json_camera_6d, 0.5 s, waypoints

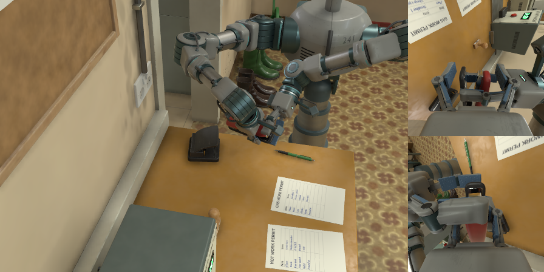R 166 -8 1392, 34 34 88, -45 88 -16, 37. L 191 5 1362, -43 89 -17, -34 -33 -88, 80. Base. Camera 1045, 0 -77 -63
{"right": {"position": [0.166, -0.008, 1.392], "rotation": [0.826, 0.336, -0.452, -0.447, 0.879, -0.164], "gripper": 0.037}, "left": {"position": [0.191, 0.005, 1.362], "rotation": [0.837, 0.319, -0.445, -0.342, -0.330, -0.880], "gripper": 0.080}, "base": [0.000, 0.000, 0.000]}

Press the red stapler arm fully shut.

{"right": {"position": [0.166, -0.009, 1.392], "rotation": [0.826, 0.338, -0.450, -0.449, 0.879, -0.163], "gripper": 0.028}, "left": {"position": [0.195, 0.009, 1.373], "rotation": [0.837, 0.318, -0.445, -0.341, -0.333, -0.879], "gripper": 0.017}, "base": [0.000, 0.000, 0.000]}
